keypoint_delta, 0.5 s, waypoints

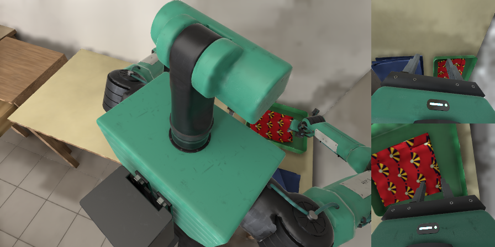R 624 929 568, 13 92 36, 91 4 -41, 40. L 261 778 591, 5 99 10, 49 -11 86, 70. Base. Camera 1006, 3 84 55, 100 -4 0

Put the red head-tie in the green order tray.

R501501500499500499501497504 L491497502499501496498499496 B500500500
